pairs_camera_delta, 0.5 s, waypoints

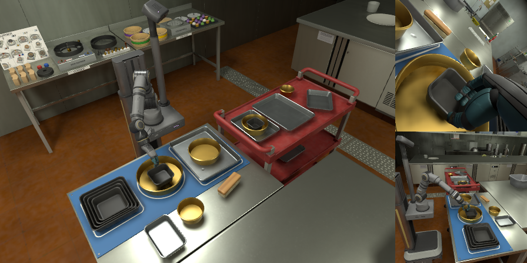R -230 166 1500, 7 77 63, 56 49 -67, 23, tips 13 21 104, 18 57 105, 3 57 105. Base. Camera 1990, -5 -75 -66

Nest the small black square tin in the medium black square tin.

position x=+9 y=+47 z=+27 rotation rx=-0.6 ry=+0.0 rz=-0.7 grip=-1 thumb thumb_x=+0 thumb_y=+0 thumb_z=+0 index index_x=+0 index_y=+0 index_z=+0 middle middle_x=+0 middle_y=+0 middle_z=+0 | base forward=+0 left=+0 turn_left=+0.0
